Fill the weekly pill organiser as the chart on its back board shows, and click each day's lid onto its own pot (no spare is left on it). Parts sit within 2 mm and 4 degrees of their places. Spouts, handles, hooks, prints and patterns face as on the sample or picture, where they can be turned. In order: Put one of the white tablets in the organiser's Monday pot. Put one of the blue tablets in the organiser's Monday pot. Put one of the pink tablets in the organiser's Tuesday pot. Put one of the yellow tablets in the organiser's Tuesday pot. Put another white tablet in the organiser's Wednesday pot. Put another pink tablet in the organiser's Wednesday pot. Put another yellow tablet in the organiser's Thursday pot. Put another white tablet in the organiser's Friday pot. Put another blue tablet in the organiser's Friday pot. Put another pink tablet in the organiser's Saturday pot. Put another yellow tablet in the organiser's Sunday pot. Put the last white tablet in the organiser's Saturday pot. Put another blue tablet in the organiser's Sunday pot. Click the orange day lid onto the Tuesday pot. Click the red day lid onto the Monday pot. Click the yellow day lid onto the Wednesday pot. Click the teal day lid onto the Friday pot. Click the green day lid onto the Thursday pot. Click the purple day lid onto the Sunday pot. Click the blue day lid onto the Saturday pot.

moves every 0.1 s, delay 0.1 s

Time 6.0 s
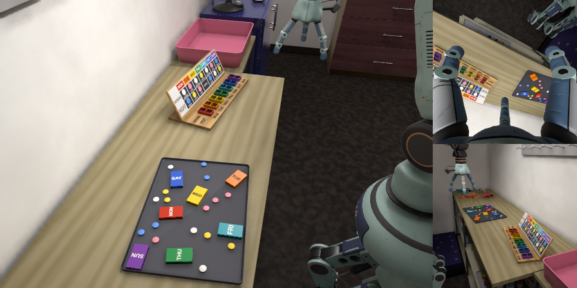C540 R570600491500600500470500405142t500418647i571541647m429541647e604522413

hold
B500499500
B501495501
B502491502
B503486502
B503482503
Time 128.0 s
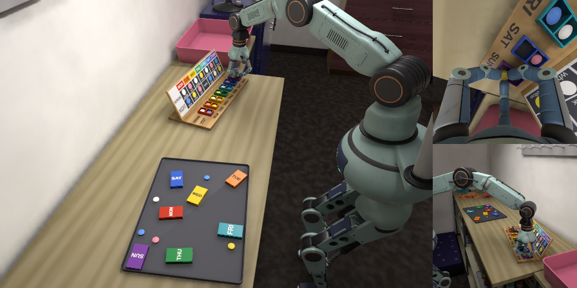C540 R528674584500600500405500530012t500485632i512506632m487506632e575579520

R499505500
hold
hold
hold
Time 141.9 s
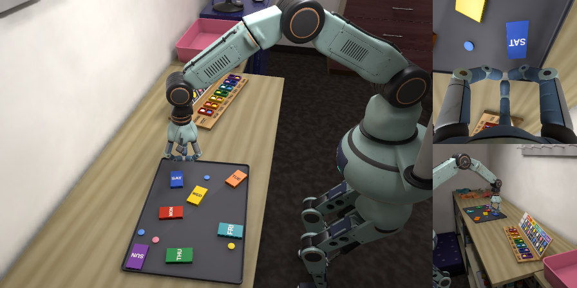C540 R478669439500600500413500549011t500487633i512507632m488507632e552560447

R525490545
R525492546
R525493547
R524495547
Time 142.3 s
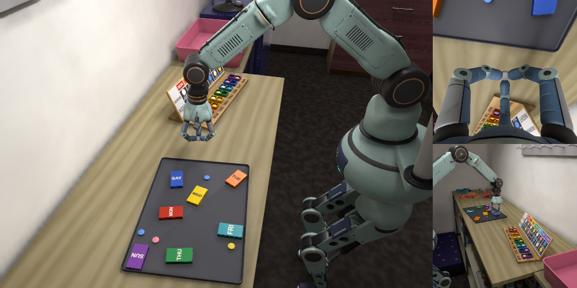C540 R489664458500600499413500549011t500487633i512507632m488507632e559550456

R524496545
R524496546
R523497546
R522498547
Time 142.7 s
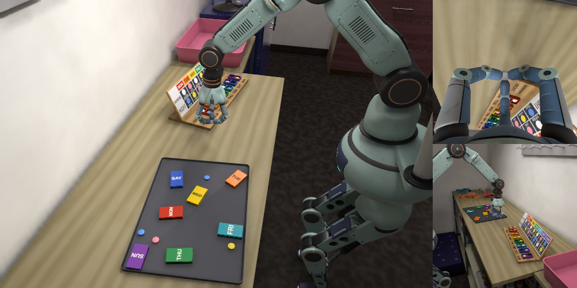C540 R500662478500600499413500549011t500487633i512507632m488507632e566544465

R522499547
R523500548
R522500548
R520500547501500500500
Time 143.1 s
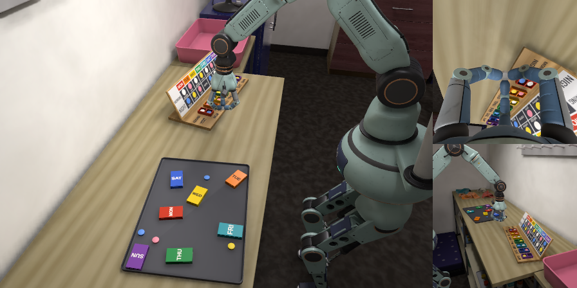C540 R510662499500600499413500549011t500487633i512507632m488507632e571542474

R520501548
R519502548
R518503548
R518505550
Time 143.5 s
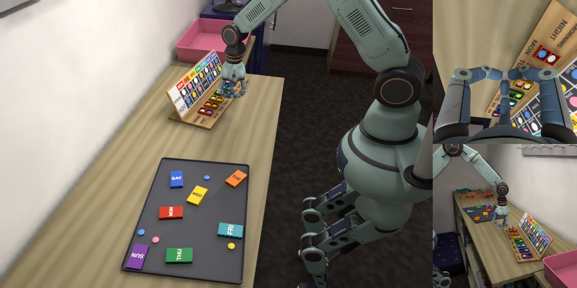C540 R519662520499600499413500549011t500487633i512507632m488507632e574543484

R516505550
R514506549
R512507549
R508509551
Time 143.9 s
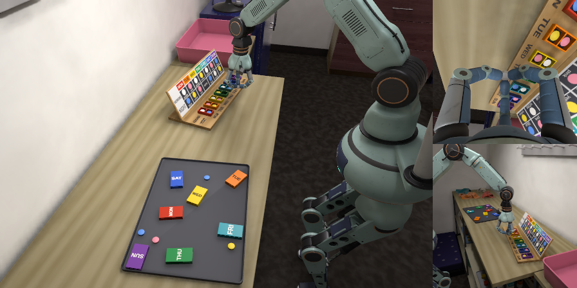C540 R526664542500600499413500549011t500487633i512507632m488507632e576548495

R504511549
R498513544
R493514536
R489513526
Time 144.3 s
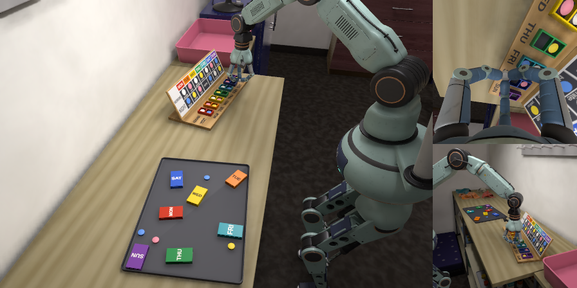C540 R528669563500600499413501549011t500487633i512507632m488507632e575560507

R488511517
R489507510
R492505505
hold
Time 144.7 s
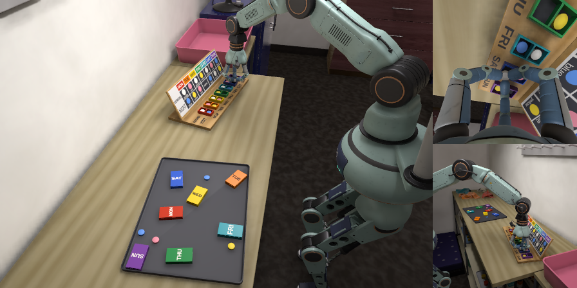C540 R524673572500600499413501549011t500487633i512507632m488507632e573570513

R499501500501500500500
hold
hold
R499503500499500500500
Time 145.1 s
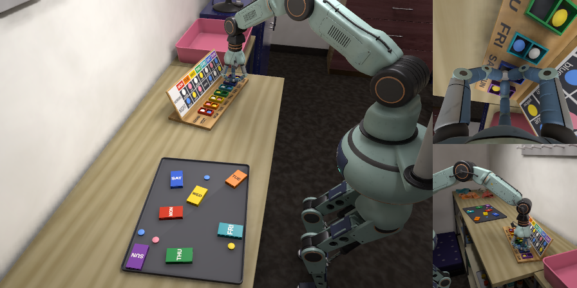C540 R523674572500600500413500549011t500487633i512507632m488507632e572571513

R499505499498500499500
R499504500
R500502500
hold
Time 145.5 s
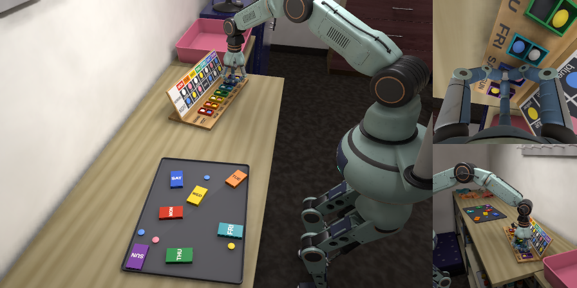C540 R522676572501600498413502549011t500487633i512507632m488507632e572573514

hold
Ri497498498m502499499
Rt500501499i499499499m501499499
Rt500499500i501501500m499501500
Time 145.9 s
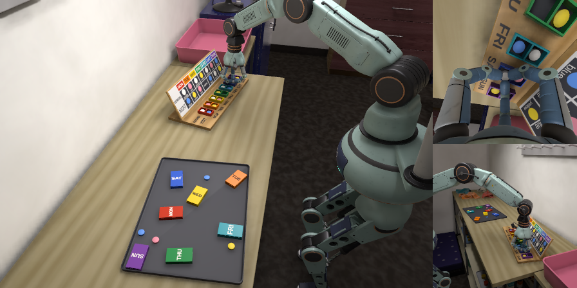C540 R522676572501600499413502549011t500487633i512507632m488507632e572574514

Rt500496500i503502500m497502500
Rt500494500i505503500m495503500
Rt500494500
hold
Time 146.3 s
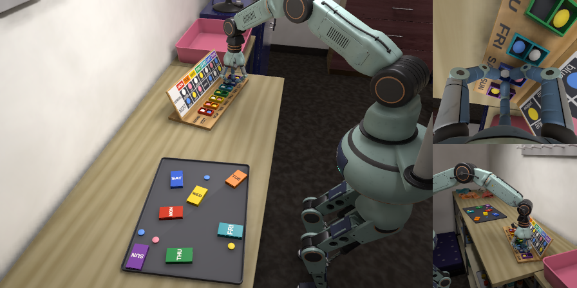C540 R522676572501600499413502549020t500482633i516509632m485509632e572574514

hold
R500499499
R499494497
R499489493t500499500i501501500m498501500
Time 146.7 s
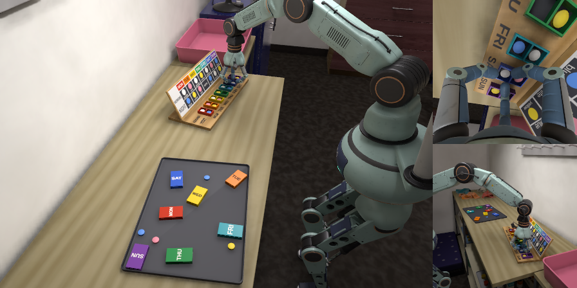C540 R522675572501600499413502549024t500480633i517510632m483510632e572573514

R498486485
R495485476
R493486465
R492488458
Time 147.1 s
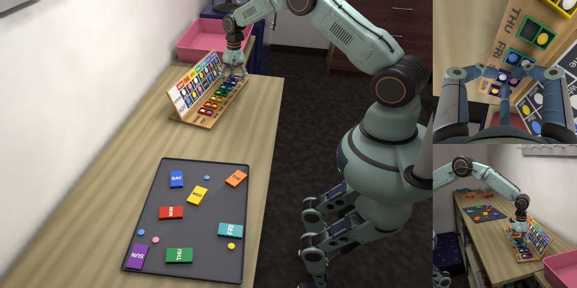C540 R521669564501600499413501549026t500479632i518511632m481511632e572566509

R491489452
R491492450
R491494449
R491495449
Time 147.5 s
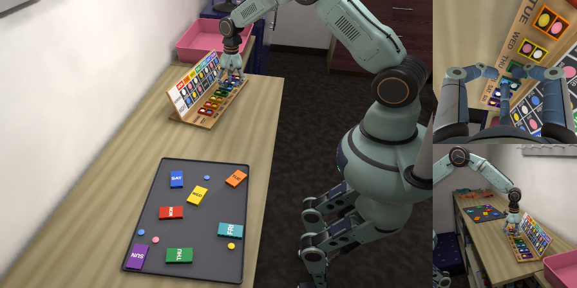C540 R517665543501600499413501549027t500479632i518511632m481511632e571555498

R490496449
R490497449500500500500
R490498448
R491499449
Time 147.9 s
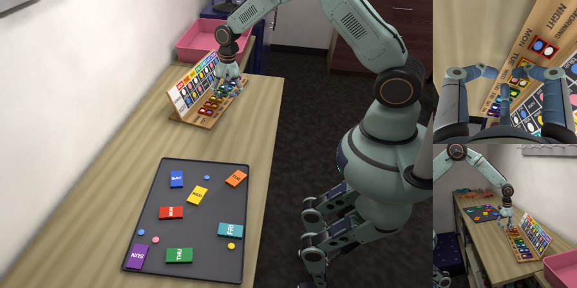C540 R512664520501600500413501549027t500479632i518511632m481511632e570548486

R491500449
R491500449
R490501448
R490501447
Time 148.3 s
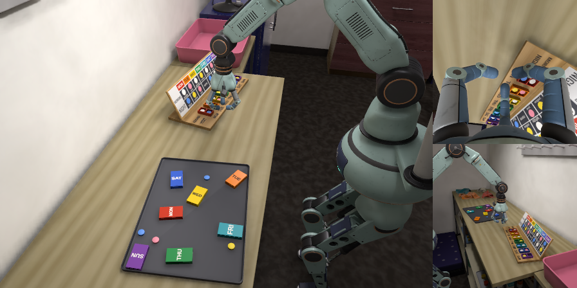C540 R508664497501600500413501549027t500479632i518511632m481511632e569544475

R491502449
R490502449
R490503449
R490504448500500501500
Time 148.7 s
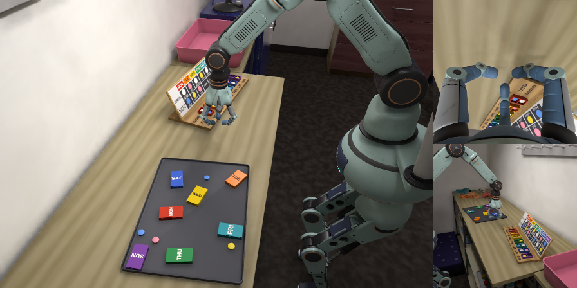C540 R504664475501600500413501549027t500479632i518511632m481511632e567543465

R491505449
R491505449
R491506450
R491508449
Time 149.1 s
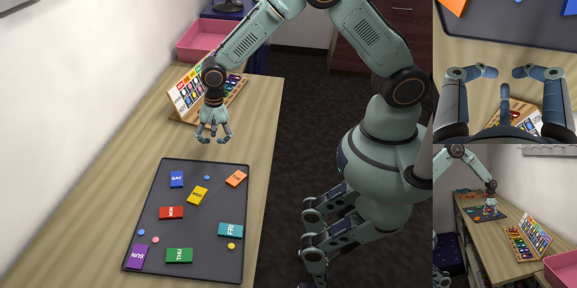C540 R500666452500600501413500549027t500479632i518511632m481511632e564545455

R491509453
R492509460
R494510467
R496510476
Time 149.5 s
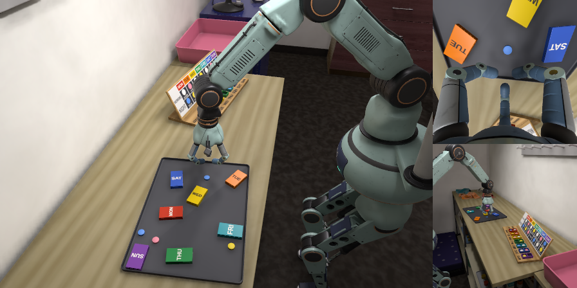C540 R496670433500600501413500549027t500479632i518511632m481511632e560549445

R497510484
R498509491
R499505496
hold
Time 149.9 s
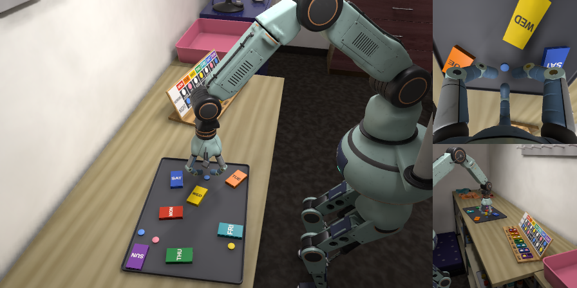C540 R495674426500600500413500549027t500479632i518511632m481511632e558553441

hold
R501507501
R501513501
R500514501
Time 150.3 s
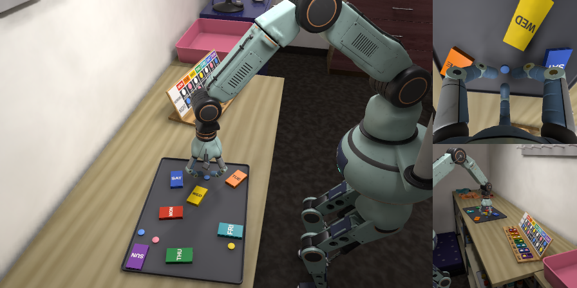C540 R495677427500600500413500549027t500479632i518511632m481511632e557554441

R500511501
R500509500
R500506500
hold
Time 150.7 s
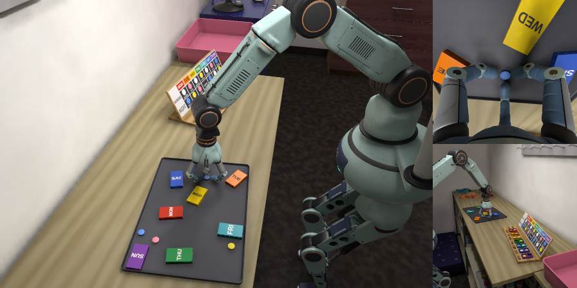C540 R495681427500600500413500549027t500479632i518511632m481511632e555557441

hold
Rt500505500i496497500m504497500
hold
Rt500505500i496497500
Rt500504500i496497500m504498500
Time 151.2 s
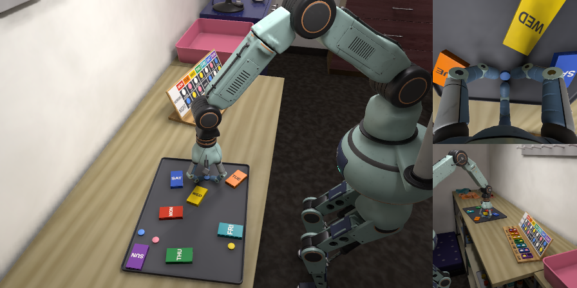C540 R495682427500600500413500549020t500482633i516509633m483509633e555557441

Rt500504500i496498500m504498500
Rt500504500i496498500m504498500
Rt500498500i500500499m504498500
R500501500t500500499i499499499m501500500
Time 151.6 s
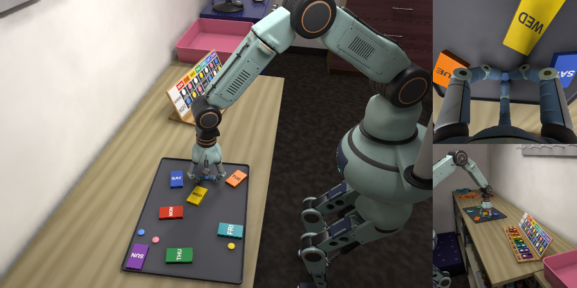C540 R495681427500600500413500549013t500486633i513508633m488507633e555557441

Rt500502498i496497497m503498498
Rt500504498m503498497
R500500500i495497497
R501497501
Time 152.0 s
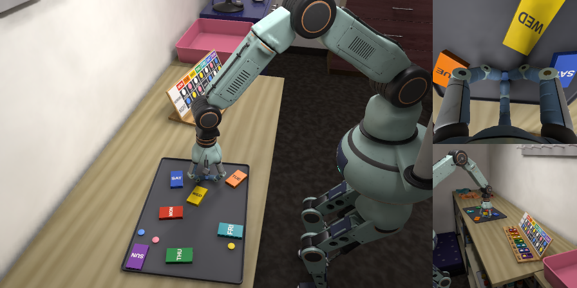C540 R495681427500600500413500549012t500486632i513507632m488507632e555557441

R501493503m504498498
R502489507t500502499i497499498m503499498
R505486513
R509484523
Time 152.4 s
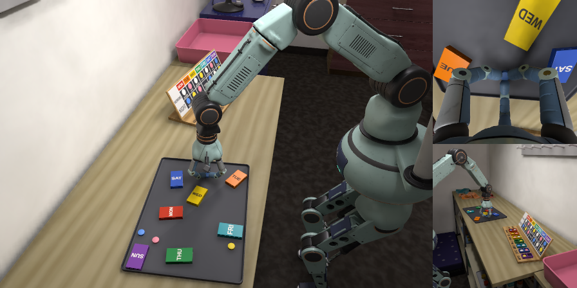C540 R495679428500600500413500549012t500486632i512507632m488507632e556555442

R512484533
R515484541
R517486546
R517488549
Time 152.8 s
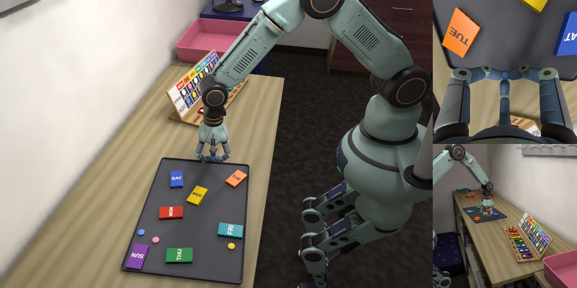C540 R501672442500600500413500549012t500486632i512507632m488507632e562547449

R518489551
R518491551i496499498
R517493551
R516494551
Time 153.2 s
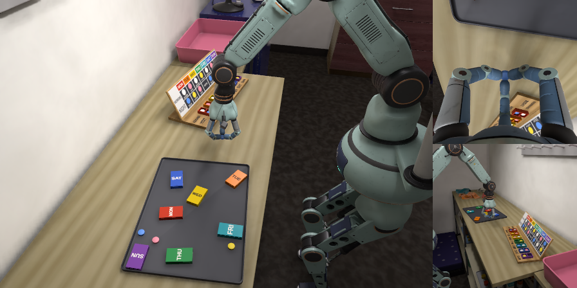C540 R509667464500600499413500549012t500486632i512507632m488507632e568541459

R516494552
R516495552
R516496552
R515497551
